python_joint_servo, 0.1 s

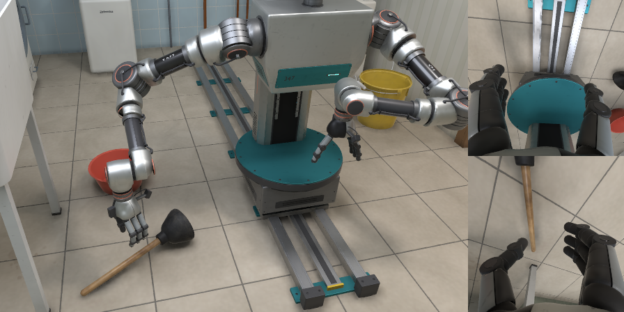R joints -42 59 13 101 59 -60 -30, 281 -653 204, 7 2 -100, 83 55 7, 61, tips 0 -40 145, 23 38 147, 0 38 146, -23 38 147. L joints 67 19 -90 126 -112 97 16, 279 46 403, 0 0 -100, 0 -100 0, 126, tips 0 76 145, 23 -74 147, 0 -74 147, -23 -74 147. Torso joints 234. Base. Camera 1318 -605 1187, -80 23 -56, 26 97 3
right.servo_j([-0.737, 1.034, 0.221, 1.768, 1.036, -1.050, -0.522])
right.gripper.move(0.061)
right.move_thumb(0.000, -0.040, 0.145)
right.move_index(0.023, 0.038, 0.147)
right.move_middle(0.000, 0.038, 0.146)
right.move_ring(-0.023, 0.038, 0.147)
left.servo_j([1.168, 0.331, -1.572, 2.203, -1.958, 1.687, 0.279])
left.gripper.move(0.126)
left.move_thumb(0.000, 0.076, 0.145)
left.move_index(0.023, -0.074, 0.147)
left.move_middle(0.000, -0.074, 0.147)
left.move_ring(-0.023, -0.074, 0.147)
torso.move(0.234)
base.move(0.000, 0.000, 0.000)

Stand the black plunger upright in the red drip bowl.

right.servo_j([-0.554, 1.051, 0.060, 1.527, 1.231, -1.084, -0.677])
right.gripper.move(0.060)
right.move_index(0.023, 0.037, 0.147)
right.move_ring(-0.023, 0.037, 0.147)
